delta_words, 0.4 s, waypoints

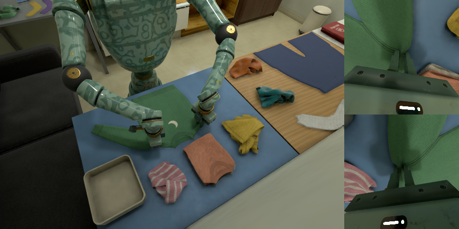R -63 732 330, 0 100 0, -21 0 98, 14. L 157 732 441, -1 100 -1, 66 0 -75, 15. Base. Camera 746, 2 83 56, 100 -2 0

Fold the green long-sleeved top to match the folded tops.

R down 3 near 1 tipaway 0 close 4 L right 1 down 3 tipaway 0 close 5 B500500500
